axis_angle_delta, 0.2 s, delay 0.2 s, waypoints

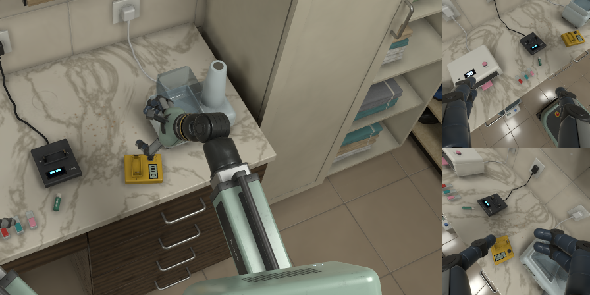R 627 -132 1039, 66 31 -69, 70 -60 40, 59, tips 0 -41 141, 12 34 134, -12 34 134. L 557 284 1038, 51 -29 -81, -59 -81 -8, 126, tips 0 75 145, 12 -74 147, -12 -74 147. Camera -176 251 2306, 44 -34 -83, -45 -88 12

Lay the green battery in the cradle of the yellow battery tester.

right position: 0.0 4.0 -1.9; rotation: -0.71 -0.18 0.68 19.2; gripper: 5.3; thumb: 0.0 0.5 -0.7; index: 0.0 0.0 -0.1; middle: 0.0 0.0 -0.1
left position: 0.0 0.0 0.0
